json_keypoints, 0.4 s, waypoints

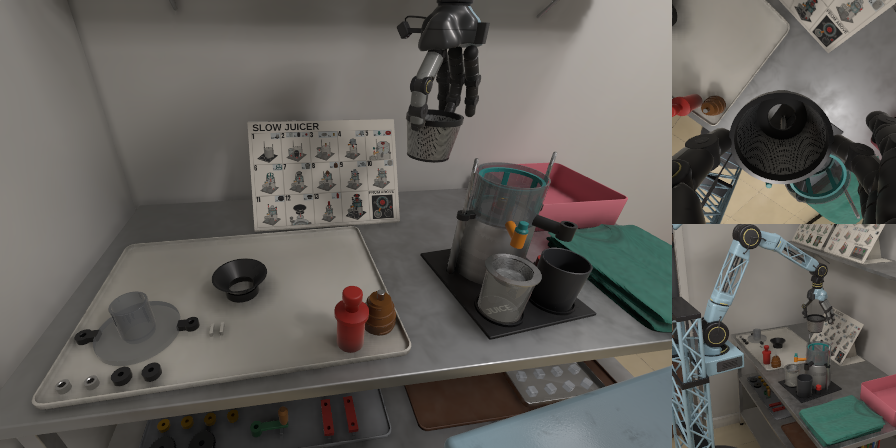R 679 -44 357, 1 0 -100, 53 -85 0, 103, tips 0 -67 176, 30 95 177, 0 60 178, -30 95 176. Camera 83 333 500, 83 -24 -51, -28 -96 1
{"arm": {"points": [678.8, -44.7, 476.8, 646.8, 8.1, 356.8, 712.1, -96.4, 356.7], "thumb": [0.0, -67.0, 175.6], "index": [30.3, 94.6, 176.6], "middle": [0.0, 59.5, 178.1], "ring": [-30.3, 94.6, 176.2]}}

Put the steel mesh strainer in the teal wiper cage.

{"arm": {"points": [632.4, -128.4, 510.9, 604.0, -82.9, 390.6, 661.4, -174.9, 391.2], "thumb": [0.0, -58.4, 176.2], "index": [30.3, 94.5, 176.7], "middle": [0.0, 46.2, 178.0], "ring": [-30.3, 94.2, 176.4]}}
